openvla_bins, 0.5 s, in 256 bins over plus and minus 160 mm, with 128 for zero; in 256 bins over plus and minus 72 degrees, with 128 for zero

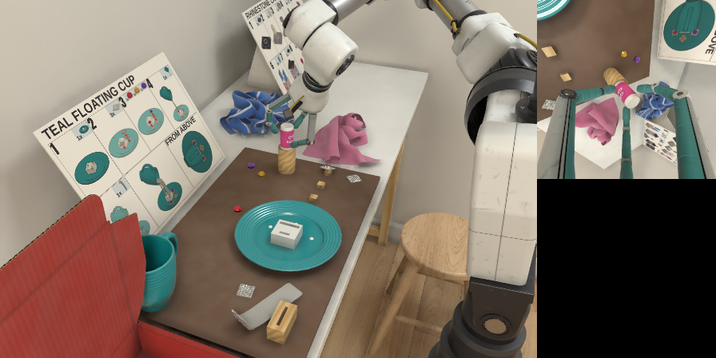R 47 -107 1162, -23 42 88, -37 -87 32, 46, tips 0 -29 199, 25 15 200, -26 15 199. Base. Camera 689, 0 -82 -57

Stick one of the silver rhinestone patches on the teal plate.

157 106 106 118 129 122 46 128 134 126 120 124 126 135 124 126 128 128 128
